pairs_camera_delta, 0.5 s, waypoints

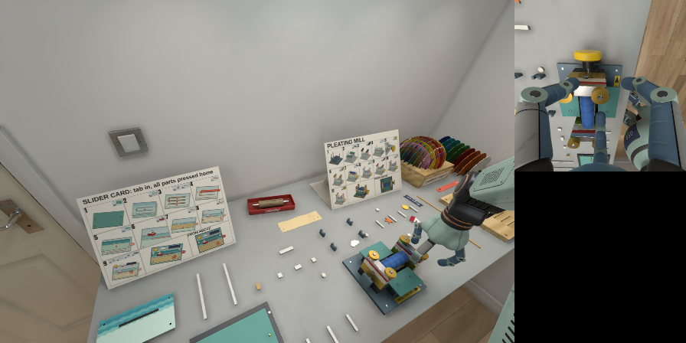R 494 243 578, 0 79 61, -8 61 -79, 70, tips 0 -43 146, 38 22 146, -36 22 146. Base. Camera 668, 0 -80 -60

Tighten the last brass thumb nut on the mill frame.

position x=-2 y=-45 z=-38 thumb thumb_x=+0 thumb_y=+0 thumb_z=+0 index index_x=+0 index_y=+0 index_z=+0 middle middle_x=+0 middle_y=+1 middle_z=+0 | base forward=+0 left=+0 turn_left=+0.0
